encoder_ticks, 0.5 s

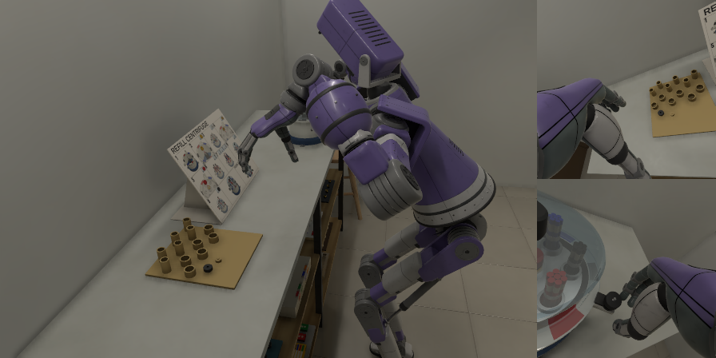R joints -5 75 54 72 68 -67 8, 377 -721 137, 0 1 -100, 78 -62 -1, 29, tips 16 26 124, 24 71 126, 6 69 125, -10 40 66. L joints 139 97 -58 129 90 -108 49, 330 400 341, 0 0 -100, -92 -39 0, 96, tips 15 12 123, 21 -106 124, 4 -106 125, -13 -107 122. Torso joints 370. Base. Camera 62 1222 731, 28 -85 -45, -96 -28 -7
1996,2905,2665,2865,2817,1291,2144,29,16,26,124,24,71,126,6,69,125,-10,40,66,3635,3153,1389,3516,3073,814,2608,96,15,12,123,21,-106,124,4,-106,125,-13,-107,122,370,0,0,2048

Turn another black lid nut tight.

2033,2942,2599,2802,2970,1320,1928,28,16,25,124,24,68,125,6,68,125,-10,40,66,3633,3153,1388,3516,3072,815,2609,96,15,12,123,21,-106,124,4,-106,125,-13,-107,122,370,0,0,2048
